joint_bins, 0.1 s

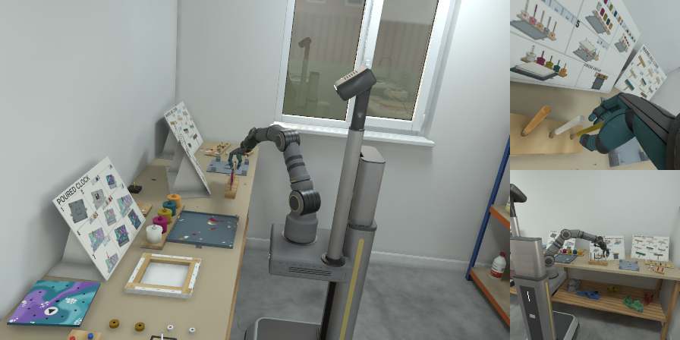R joints 54 31 -9 78 32 42 -46, 387 -453 921, 0 0 -100, 84 -54 0, 24, tips 13 21 104, 18 58 105, 4 57 105. Torso joints 446. Base. Camera 225 1513 1625, 3 -94 -34, -99 -6 9

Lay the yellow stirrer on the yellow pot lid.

128 128 128 128 128 128 128 61 128 130 128 128 126 128 128 126 128 128 128 128 128
